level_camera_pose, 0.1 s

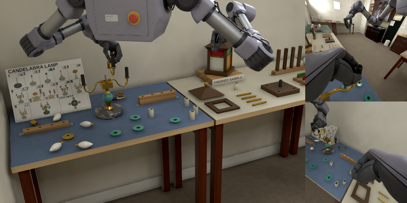R 276 455 1643, -31 94 -12, -49 -5 87, 0, tips 15 41 124, 21 51 125, 5 49 125, -12 41 60, -27 39 55. L -219 488 1652, 7 74 -67, -99 0 -11, 11, tips 15 -33 124, 22 -60 126, 5 -58 125, -12 -43 55, -28 -40 51. Base. Camera 831, -2 40 92, 100 5 0
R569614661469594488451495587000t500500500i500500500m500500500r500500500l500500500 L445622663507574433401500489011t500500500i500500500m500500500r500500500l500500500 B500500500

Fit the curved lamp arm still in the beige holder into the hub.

Rt501504499i500498499m500500499 L444624663508574433401500488000t505468486i498520492m500515492r500501500
